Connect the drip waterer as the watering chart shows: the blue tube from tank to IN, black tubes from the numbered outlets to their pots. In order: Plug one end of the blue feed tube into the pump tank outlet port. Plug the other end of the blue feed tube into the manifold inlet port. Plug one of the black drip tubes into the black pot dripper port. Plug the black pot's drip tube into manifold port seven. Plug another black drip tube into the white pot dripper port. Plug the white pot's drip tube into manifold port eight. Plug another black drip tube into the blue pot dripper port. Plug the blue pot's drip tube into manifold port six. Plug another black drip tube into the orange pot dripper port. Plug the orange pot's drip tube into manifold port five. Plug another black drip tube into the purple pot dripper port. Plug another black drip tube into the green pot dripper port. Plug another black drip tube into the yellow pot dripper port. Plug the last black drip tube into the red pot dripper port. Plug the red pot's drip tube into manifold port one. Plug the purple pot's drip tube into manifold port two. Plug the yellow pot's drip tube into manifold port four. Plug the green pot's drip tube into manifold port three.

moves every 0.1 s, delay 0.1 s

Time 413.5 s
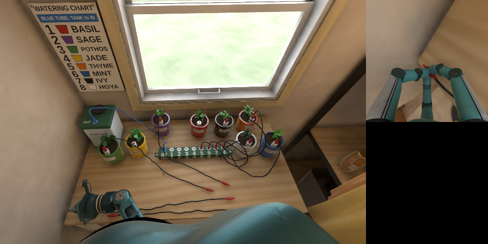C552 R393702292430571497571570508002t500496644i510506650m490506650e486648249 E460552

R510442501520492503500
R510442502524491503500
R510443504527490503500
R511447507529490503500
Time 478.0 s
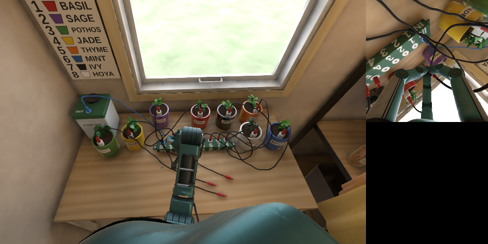C552 R492666360463560571463421548005t500492652i510506650m490506650e498645268 E460552

R486526516490513505500
R487525513493509503500
R493521506
R499515501
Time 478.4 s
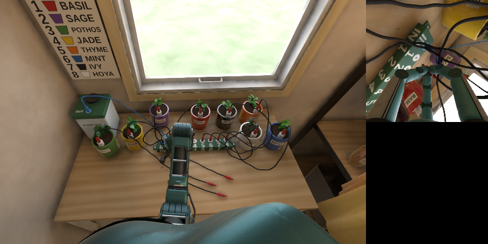C552 R487678366471567568478426563005t500492652i510506650m490506650e496642274 E460552

R502508498
R501503499
hold
hold
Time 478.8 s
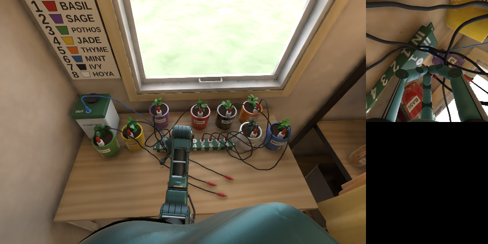C552 R487681366471567568478426563005t500492652i510506650m490506650e496643274 E460552

hold
hold
hold
R500503500502501502500
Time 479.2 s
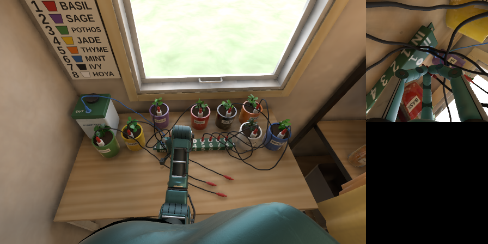C552 R487681366471567568477426563005t500492652i510506650m490506650e496643273 E460552

R501506500503502504500
R501509499502502503500
R500509499
R499508500
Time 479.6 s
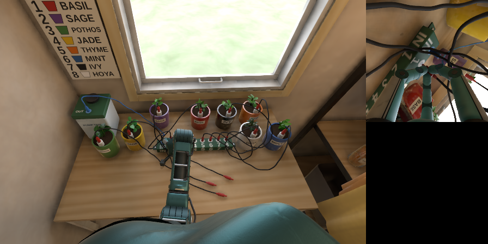C552 R488683366470564571482423561005t500492652i510506650m490506650e496643271 E460552

R500508500
hold
R500505499
hold
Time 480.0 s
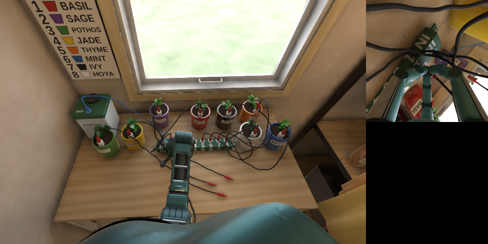C552 R488685367470563571482423561005t500492652i510506650m490506650e496644271 E460552

hold
hold
hold
hold
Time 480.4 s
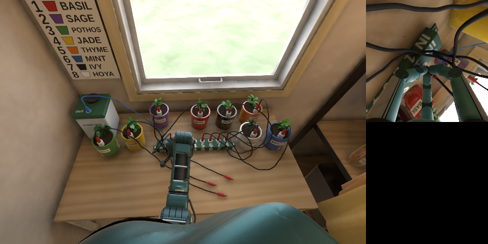C552 R488685367470563571482423561004t500492652i510506650m490506650e496644271 E460552

R500507499
R500511499
R500514499
R500515499t500502499
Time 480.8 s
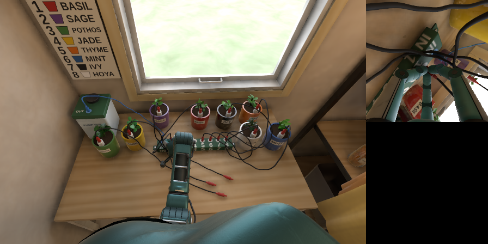C552 R487686368470562572482422560004t500492652i511506650m490506650e496644272 E460552

R500514499t500503499
hold
Rt500503500
hold
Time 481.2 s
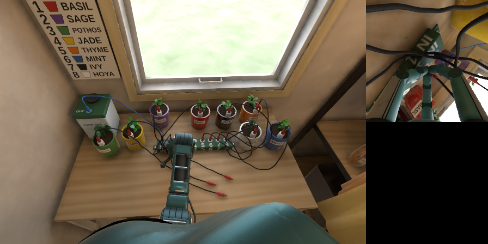C552 R488687368470562572482422560004t500493651i511506650m490506650e496644272 E460552

Ri474485479m526485479
R499509500t500500499i490494494m510494494
R499507500t500498500i501500500m499500500
R499504500t500497500i501501500m499501500
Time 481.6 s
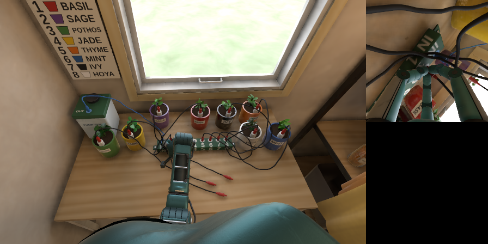C552 R488687367470563572482422560003t500495651i511506650m490506650e496644271 E460552

R499500500t500495501i502501500m498501500
Rt500494501i502501500m498501500
R500500500t500488502i506503501m494504501
R501499496t500481502i511506502m489506502
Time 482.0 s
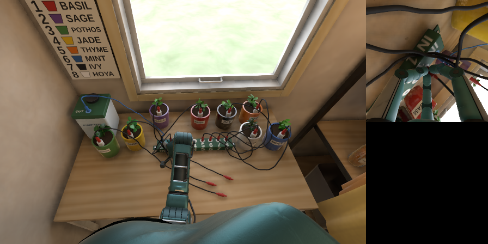C552 R487687366470564571481423561007t500494650i513507650m488507650e496644271 E460552

R503497492t500479503i511506502m488507503
R506495486t500479503i505503501m494503502
R507491482t500482504i500500501m500500501
R508486479t500484503i497498500m503498500
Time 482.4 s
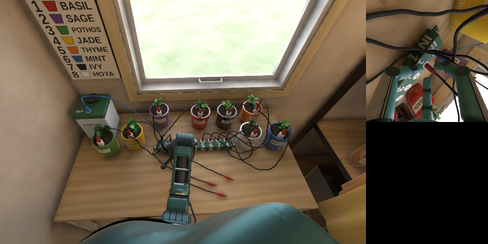C552 R489684363470564571481423561033t500478650i523513652m478513652e496644269 E460552

R510480477t500490503
R514472472503498498500t500503501i498499500
R519468467506495494500t500510500
R524473465508492486500t500510499
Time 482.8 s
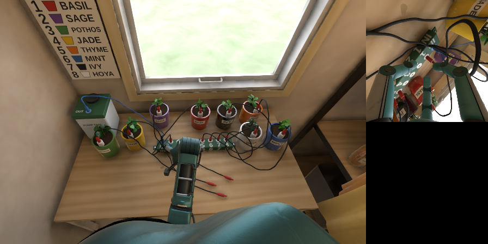C552 R494674352470563572479422559035t500469654i520511652m481511652e497646261 E460552

R529481466508489479500t500506499
R533489467504488474500t500503499
R536494469498490472500
R536498472493491472500t500501500
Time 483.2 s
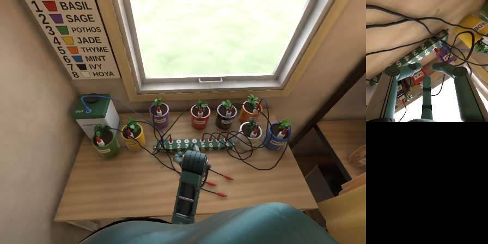C552 R507667338478565573448429547029t500477652i520511652m481511652e496649249 E460552

R535501474490491472500
R532502476487491473500
R530501477484492473500
R527498479482492474500
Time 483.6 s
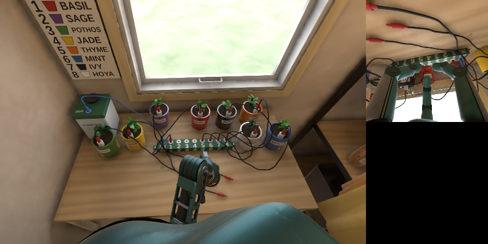C552 R521668327497580560420462547028t500478653i520511652m481511652e495649246 E460552

R524496480480492475500
R521496481478492477500
R518496482477493479500
R516496484476494480500
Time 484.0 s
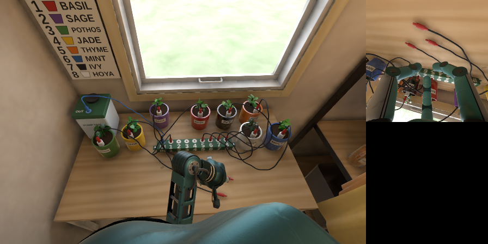C552 R531666318521591536409505541028t500478653i520511652m481511652e495649248 E460552

R514496486475495480500
R511498490474497481500
R509500494474499482500
R507505501475501483500
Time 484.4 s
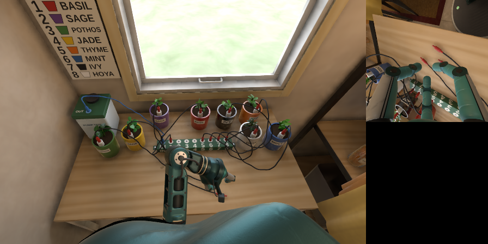C552 R538665312545589504414543526028t500478653i520511652m481511652e494648253 E460552

R506509508477502484500
R505514516483503486500
R504520523489504489500
R503525527495505493500
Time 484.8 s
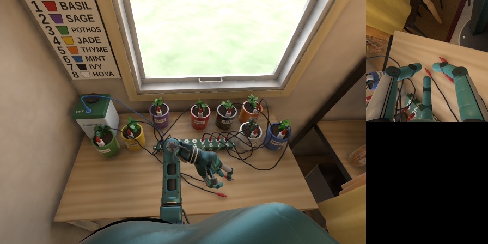C552 R541669315563574478426566513028t500478653i520511652m481511652e493646263 E460552

R502526529500505496500
R502524526504506498500
R501522522507506499500
R501519516507505500500
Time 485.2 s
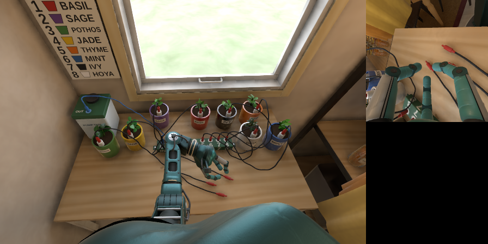C552 R542679326566570472432571519028t500478653i520511652m481511652e493640279 E460552

R502517510506504500500
R503515504503502501500
R502513499
R501507498
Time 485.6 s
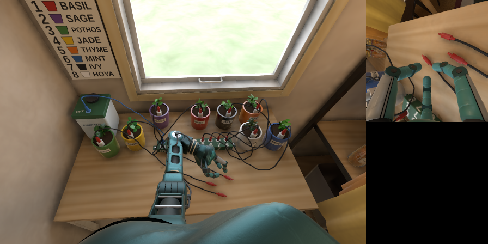C552 R543686330564572474434570527028t500478653i520511652m481511652e493635287 E460552

hold
R500500500
hold
hold
R507504498
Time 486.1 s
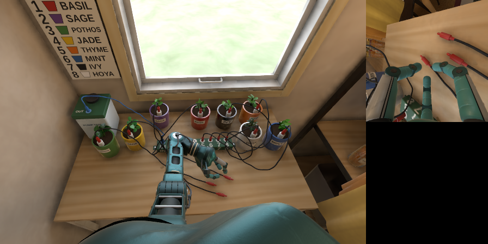C552 R543687329564572474433569527028t500478653i520511652m481511652e494635287 E460552

R514508495500499500500
R517510493
R516510493
R513510495
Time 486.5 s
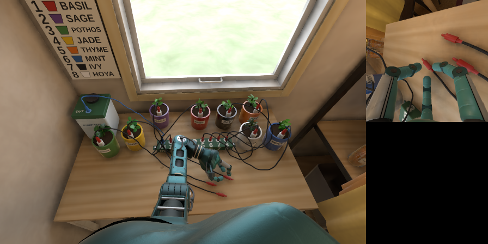C552 R548691327564572474433569526028t500478653i520511652m481511652e495636286 E460552

R510510496
R507509498
R505507498
hold
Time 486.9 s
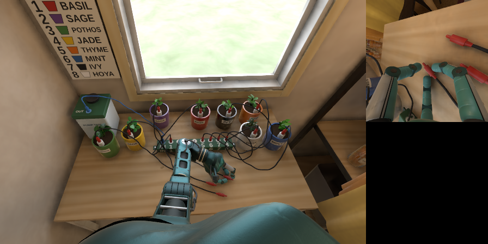C552 R552694326565572474433570526025t500478653i518510651m482510651e498636287 E460552

Rm497501502
Ri503502502
Ri504502502m496502502
Rt500503500i501501502m499501502
Rt500505500i499499502m502499502
Rt500505500i498499501m502499501
Rt500505500i498499501m503498501
